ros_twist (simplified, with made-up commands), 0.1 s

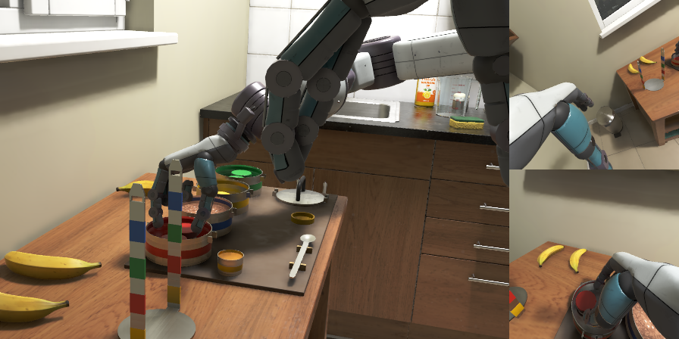R 784 -95 79, 6 42 -91, 99 -13 0, 33, tips 21 22 153, 21 94 155, 9 56 79. L 502 499 364, 0 0 -100, -100 0 0, 119, tips 22 14 152, 30 -130 154, 6 -130 154. Base. Camera 564 862 447, 9 -96 -26, -99 -10 5

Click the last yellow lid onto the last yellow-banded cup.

right_twist: {linear: {x: 0.002, y: 0.006, z: 0.016}, angular: {x: 0.00, y: 0.00, z: 0.00}}
right_gripper: {position: 0.031}
right_thumb: {thumb_x: 0.000, thumb_y: 0.000, thumb_z: 0.000}
right_index: {index_x: 0.000, index_y: 0.000, index_z: 0.000}
right_middle: {middle_x: 0.000, middle_y: -0.003, middle_z: 0.016}
left_twist: {linear: {x: 0.000, y: 0.000, z: 0.000}, angular: {x: 0.00, y: 0.00, z: 0.00}}
left_gripper: {position: 0.119}
left_thumb: {thumb_x: 0.000, thumb_y: 0.000, thumb_z: 0.000}
left_index: {index_x: 0.000, index_y: 0.000, index_z: 0.000}
left_middle: {middle_x: 0.000, middle_y: 0.000, middle_z: 0.000}
cmd_vel: {linear: {x: 0.000, y: 0.000}, angular: {z: 0.00}}
